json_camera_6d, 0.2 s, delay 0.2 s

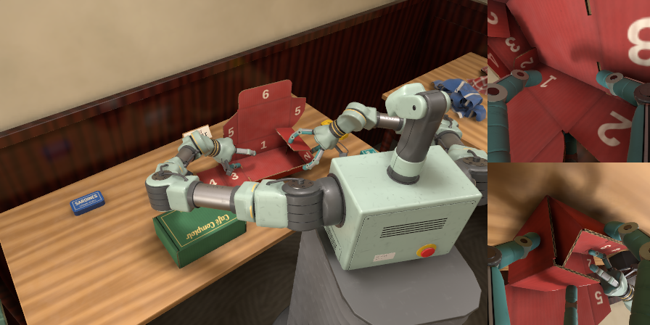R 213 -35 1442, -63 48 62, -68 6 -73, 95, tips 0 -47 146, 55 22 145, -50 34 144. L -3 -31 1475, 64 11 76, -43 87 24, 70, tips 0 46 147, 39 -23 147, -33 -17 148. Base. Camera 1796, 0 -74 -67
{"right": {"position": [0.213, -0.035, 1.442], "rotation": [0.385, 0.876, -0.290, -0.678, 0.056, -0.733], "gripper": 0.095, "thumb": [0.000, -0.047, 0.146], "index": [0.055, 0.022, 0.145], "middle": [-0.050, 0.034, 0.144]}, "left": {"position": [-0.003, -0.031, 1.475], "rotation": [0.631, 0.484, -0.606, -0.434, 0.868, 0.241], "gripper": 0.070, "thumb": [0.000, 0.046, 0.147], "index": [0.039, -0.023, 0.147], "middle": [-0.033, -0.017, 0.148]}, "base": [0.000, 0.000, 0.000]}

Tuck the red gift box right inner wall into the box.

{"right": {"position": [0.220, -0.030, 1.440], "rotation": [0.392, 0.915, -0.094, -0.524, 0.139, -0.840], "gripper": 0.099, "thumb": [0.000, -0.049, 0.146], "index": [0.056, 0.022, 0.146], "middle": [-0.052, 0.035, 0.144]}, "left": {"position": [0.000, -0.021, 1.483], "rotation": [0.624, 0.475, -0.620, -0.423, 0.873, 0.243], "gripper": 0.082, "thumb": [0.000, 0.071, 0.146], "index": [0.039, -0.023, 0.147], "middle": [-0.027, -0.016, 0.148]}, "base": [0.000, 0.000, 0.000]}
